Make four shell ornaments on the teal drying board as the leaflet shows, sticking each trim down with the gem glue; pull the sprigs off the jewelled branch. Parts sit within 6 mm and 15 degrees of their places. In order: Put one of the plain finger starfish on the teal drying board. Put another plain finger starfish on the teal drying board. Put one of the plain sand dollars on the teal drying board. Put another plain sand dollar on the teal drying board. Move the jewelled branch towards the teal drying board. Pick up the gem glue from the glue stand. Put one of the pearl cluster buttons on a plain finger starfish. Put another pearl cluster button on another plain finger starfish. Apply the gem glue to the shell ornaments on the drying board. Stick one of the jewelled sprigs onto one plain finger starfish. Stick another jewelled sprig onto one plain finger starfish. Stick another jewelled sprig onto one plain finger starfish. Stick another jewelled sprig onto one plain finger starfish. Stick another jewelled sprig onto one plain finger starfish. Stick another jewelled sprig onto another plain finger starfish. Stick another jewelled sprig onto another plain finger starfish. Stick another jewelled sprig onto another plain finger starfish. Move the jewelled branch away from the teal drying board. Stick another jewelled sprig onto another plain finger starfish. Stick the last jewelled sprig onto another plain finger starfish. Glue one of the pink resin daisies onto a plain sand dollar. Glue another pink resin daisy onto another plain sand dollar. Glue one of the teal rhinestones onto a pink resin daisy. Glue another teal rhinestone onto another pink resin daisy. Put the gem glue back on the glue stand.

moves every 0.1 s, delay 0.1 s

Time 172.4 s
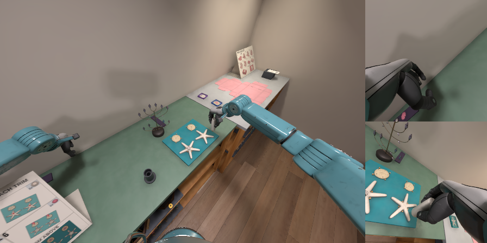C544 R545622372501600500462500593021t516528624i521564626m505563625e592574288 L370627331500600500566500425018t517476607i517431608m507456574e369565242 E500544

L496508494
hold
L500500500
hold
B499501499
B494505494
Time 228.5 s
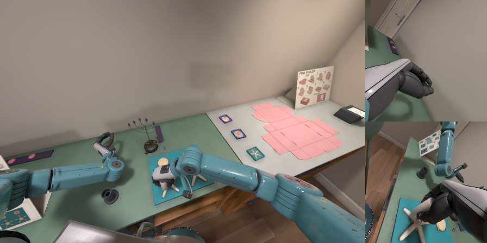C544 R480639297497600496402498519021t515527624i521564626m504562624e573591272 L402628357502507600600500498007t515464625i521443625m504441625e387581275 E510544

R501499500
R501499500
hold
hold
hold
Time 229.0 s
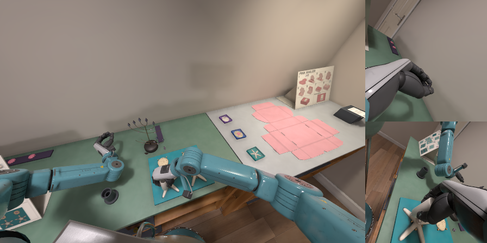C544 R480639297497600496402498519021t515527624i521563626m504562624e573591272 L402628357502507600600500498007t515464625i521443625m504441625e387582275 E510544

hold
R500493500 L499502500499498494500
R501484500 L498504500498497487500
R504475499 L495502500498495480500
R506469498 L493499501498492475500
R510462498 L492494502497490472500
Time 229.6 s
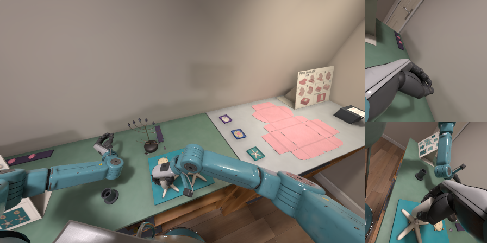C544 R481631297497600496402498519021t515527624i521563626m504562624e575588274 L400629357498509600597478504007t515464625i521443625m504441625e385579274 E510544

R514456498 L492490502496490470500
R516454497 L493487502496489470500
R517454496 L495486501497488471500
R516458497 L499487499496487471500
R514462498 L503489496495486471500
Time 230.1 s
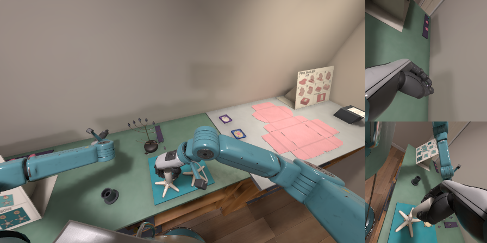C544 R489607295497600496402497519021t515527624i521563626m504562624e582579279 L396624358485521597569432525007t515464625i521443625m504441625e378569273 E510544

R511468498 L508491492495485472500
R509474498 L513494490495484473500
R508480499 L518499486494484473500
R506485499 L524504483493483474500
R503492499 L530509479492482475500
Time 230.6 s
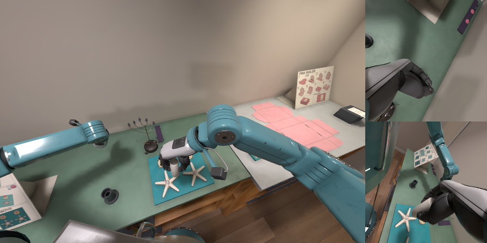C544 R494593294497600496402498519021t515527624i521563626m504562624e585573281 L401621353475539589522413544007t515464625i521443625m504441625e376564272 E510544

L536513476491482475500
L541518472491482475500
L545521469490482476500
L547522468489483478500
L549523468489483480500
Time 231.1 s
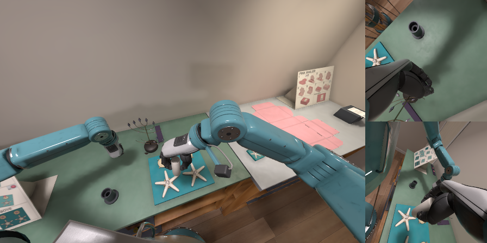C544 R495591294497600496402498519021t515527624i521563626m504562624e585572282 L421630338471565570466425556007t515464625i521443625m504441625e378569273 E510544

L549522468489484481500
L549522467488485481500
R500499500 L549520467487485482500
L549518467486485483500
L549515467486485484500
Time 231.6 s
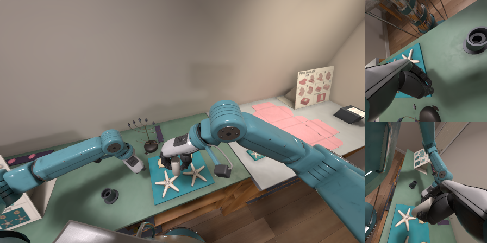C544 R495591294497600496402498519021t515527624i521563626m504562624e585572282 L447642319480587545427456552007t515464625i521443625m504441625e385581272 E510544

L548512468485485484500
L545507470484486484500
L540502473485488485500
L532501479487490488500
L523503485489492491500
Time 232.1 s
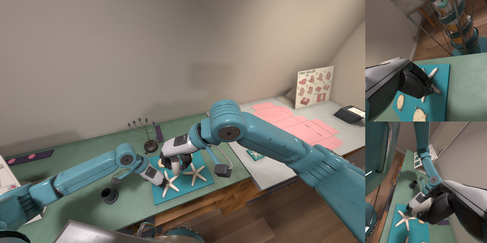C544 R495591294497600496402498519021t515527624i521563626m504562624e585572282 L473648301499599515407493537007t515464625i521443625m504441625e393593267 E510544

L513508492494495495500
L504512497498498498500
L500510499
L500505500
hold
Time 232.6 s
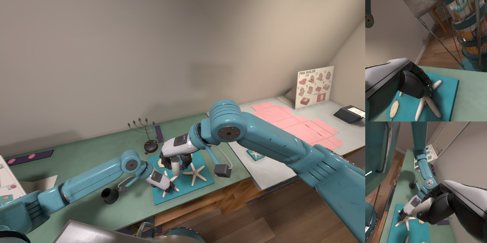C544 R495591294497600496402498519021t515527624i521563626m504562624e585572282 L479652296506600505404505529007t515464625i521443625m504441625e397597264 E510544

hold
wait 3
L500501500
L499504500
L500505500
L500505501
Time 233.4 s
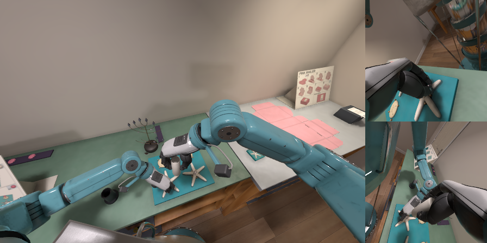C544 R495591294497600496402498519021t515527624i521563626m504562624e585572282 L479653297506600505405504530007t515464625i521443625m504441625e397597264 E510544

L500505501
L500500500
hold
hold
hold
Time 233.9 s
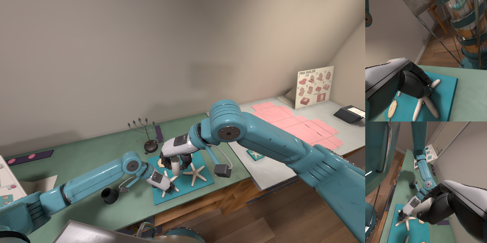C544 R495591294497600496402498519021t515527624i521563626m504562624e585572282 L479654297506600505405505529007t515464625i521443625m504441625e397597264 E510544

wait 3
Lt500499500i500501500m500501500
Lt500501500i500499500m500499500
Lt500501500
Lt500502500i500498500m500498500
Lt500503500i500497500m500497500
Lt500505500i500495500m500496500
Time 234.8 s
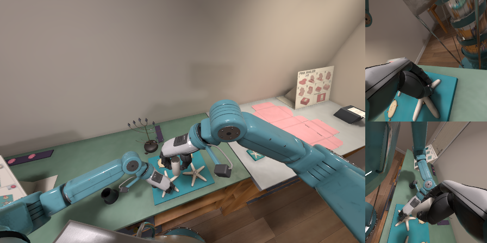C544 R495591294497600496402498519021t515527624i521563626m504562624e585572282 L479654297506600505405504529009t515465625i521442625m504440625e397597264 E510544

hold
Lm500499500
hold
hold
hold
L500492500
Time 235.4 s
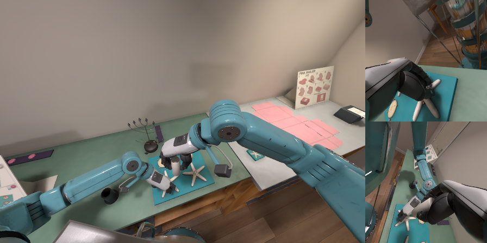C544 R495591294497600496402498519021t515527624i521563626m504562624e585572282 L479654297506600505405504529018t515470625i521437625m504437625e397597264 E510544

L501483501500501499500
L505478503503502495500
L511477506507503491500
L516479510512505486500
L520480515516505482500
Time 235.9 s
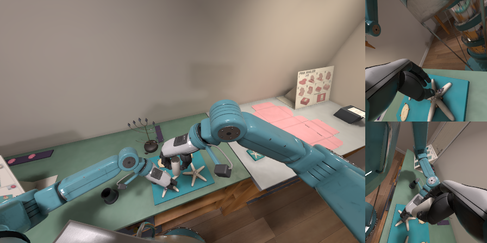C544 R495591294497600496402498519021t515527624i521563626m504562624e585572282 L484643300520597515407513535018t515470625i521437625m504437625e395596264 E510544

L519479520520504480500
L516477523523502480500
L510475525524500482500
R500501500 L505475527525497484500
R499506502500502500500 L498475530527494486500
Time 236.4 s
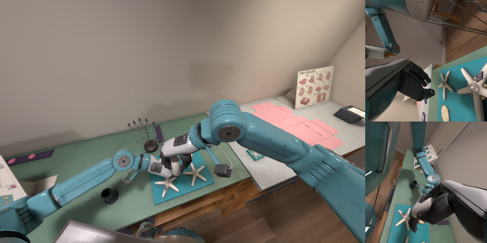C544 R495591294497600496402498519021t515527624i521563626m504562624e585572282 L493631312548575546415527546018t515470625i521437625m504437625e394596261 E510544

R498513505500505500500 L492476530528491489500
R497521509500508500500 L484477530528488492500
R495528511500511500500 L478478530527486494500
R494534514500513500500 L471480529526484498500
R493540516500515500500 L465483527525483501500
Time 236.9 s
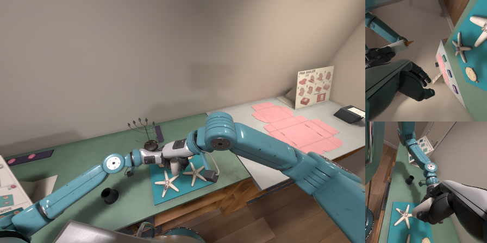C544 R493602298496600496405498533021t515527624i521563626m504562624e585576279 L485616330545534583411520540018t515470625i521437625m504437625e393598251 E510544

R493542517501516500500 L461487522522482503500
R493542516501517500500 L461490518519482505500
R494540514501516500500 L467493516515485506500
R495536513501513500500 L476495516510489505500
R496530510500510500500 L487498517506493503500
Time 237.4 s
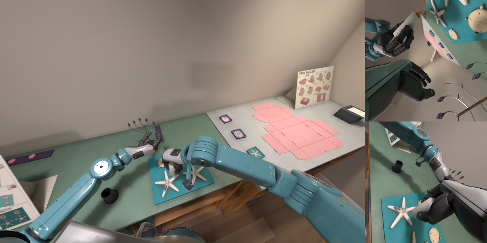C544 R489624307496600497419498558021t515527624i521563626m504562624e580588273 L465609342516503599401502516018t515470625i521437625m504437625e399603237 E510544

R498526506500508500500 L496499516
R499520503 L500500509
R500513501
R500507500 L501500500
R500503500
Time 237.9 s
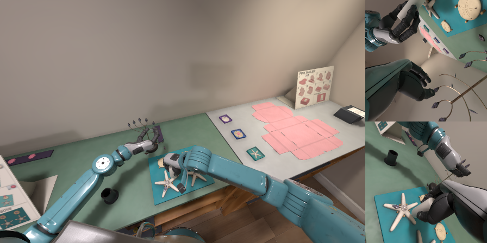C544 R489635309495600497424498565021t515527624i521563626m504562624e577594269 L463609347512500599401500512018t515470625i521437625m504437625e402605238 E510544

R500501501
hold
hold
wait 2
L501500506
L501500513
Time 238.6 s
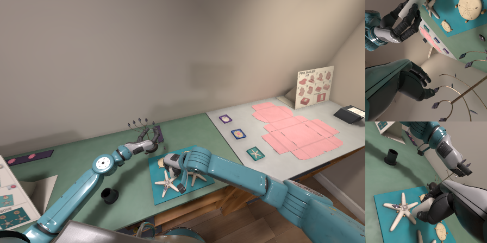C544 R489635310495600498424498565021t515527624i521563626m504562624e577594269 L463608348512500599401500512018t515470625i521437625m504437625e402605240 E510544

R500500500 L502500517
L502500518500499500500
L501500515
L501500510e498498511
L501500505e497498507
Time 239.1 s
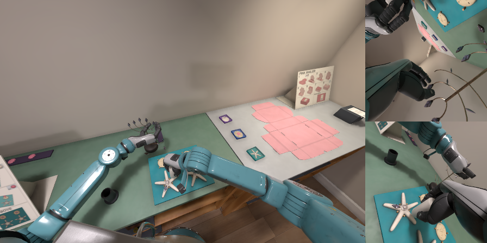C544 R489635309495600498424498565021t515527624i521563626m504562624e577594268 L464608356511500599401500511018t515470625i521437625m504437625e404606246 E510544

Le499499503
L500500501
hold
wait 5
Lt501492499i500505500m500505500
hold
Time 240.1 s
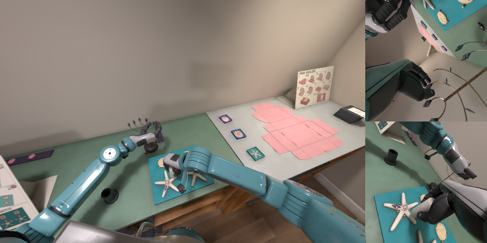C544 R489635309495600498424498565021t515527624i521563626m504562624e577594268 L464608357511500599401500511016t515469625i521437625m504438625e403606248 E510544

Li500505500m500505500
Lt500498500i500505500m500505500
Li500501500m500501500
Lt500500499
L500499500t500499499
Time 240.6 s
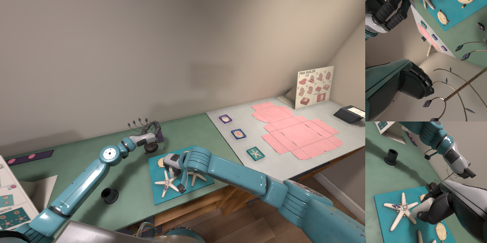C544 R489635309495600498424498565021t515527624i521563626m504562624e577594268 L464608357511500599401500511008t515465625i521442626m504442626e403606248 E510544

L500495500
L500494500
hold
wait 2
R500501500
R500503500
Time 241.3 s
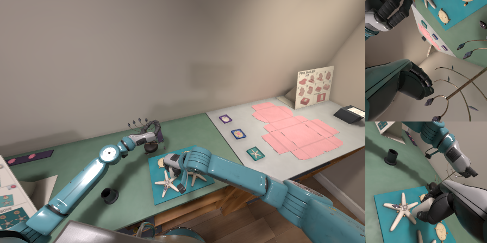C544 R489635309495600498424498565021t515527624i521563626m504562624e577594268 L464607357511500599401500511008t515465624i521442626m504441626e401604249 E510544

R500505500
R499505500
R499505500
R500505500
R500505499
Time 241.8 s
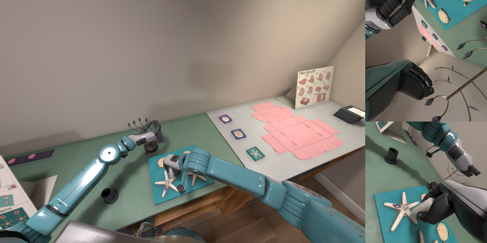C544 R488638310495600498424498565021t515527624i521563626m504562624e577594268 L464607357511500599401500511008t515465624i521442626m504441626e401604249 E510544

R500505499
R500505500
R500500500
R501499500
hold
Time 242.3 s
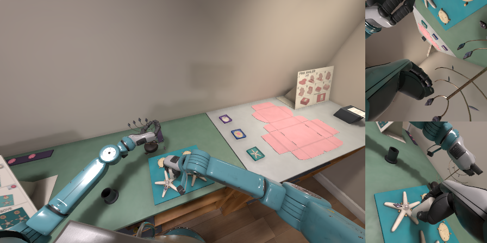C544 R488639310495600498424498565020t515527624i521563626m504562624e576595268 L464607357511500599401500511008t515465624i521442626m504441626e401604249 E510544

hold
hold
hold
R501492500 L499498491
R502483500 L500497482499501500500
